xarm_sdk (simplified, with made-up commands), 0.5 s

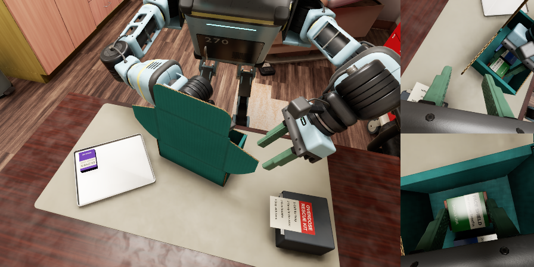R 589 33 46, 13 40 -91, 95 -30 0, 57. L 688 131 217, 13 -54 -83, -98 -22 -1, 46. Base. Camera 983 32 626, -61 -9 -79, -19 98 3
right.set_servo_cartesian([589.5, 33.2, 46.0, -179.8, -25.0, 72.3])
right.set_gripper_position(437)
left.set_servo_cartesian([687.6, 131.3, 217.0, -179.6, -33.8, -77.5])
left.set_gripper_position(357)
base.move(0.0, 0.0, 0.0)

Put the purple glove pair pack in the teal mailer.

right.set_servo_cartesian([589.4, 32.4, 53.3, -180.0, -25.2, 72.3])
right.set_gripper_position(508)
left.set_servo_cartesian([687.5, 131.2, 217.0, -179.6, -33.9, -77.5])
